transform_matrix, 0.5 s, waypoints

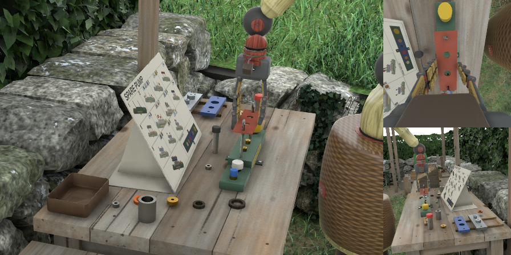R 424 -71 146, 1 -1 -100, -94 33 -1, 55. Base. Camera 751 1636 804, -9 -92 -38, -100 8 5
matrix: -0.331 -0.944 0.007 0.424 -0.944 0.331 -0.006 -0.071 0.003 -0.009 -1.000 0.146; gripper: 0.055
base: 0.000 0.000 0.000

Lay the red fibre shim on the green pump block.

matrix: -0.323 -0.946 0.001 0.424 -0.946 0.323 -0.010 -0.071 0.009 -0.004 -1.000 0.086; gripper: 0.046
base: 0.000 -0.001 0.000
